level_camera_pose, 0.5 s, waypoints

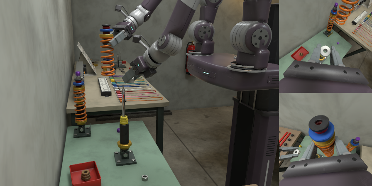R -133 95 1117, -66 55 -51, -61 0 79, 58. L -38 212 946, -60 61 51, 65 0 76, 32. Base. Camera 1274, 0 28 96, 100 0 0
R467524529434555449439500579058 L491553487440561551565500576032 B500500500

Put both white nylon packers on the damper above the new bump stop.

R467523529434555449439500579048 L484558493440561551565500576000
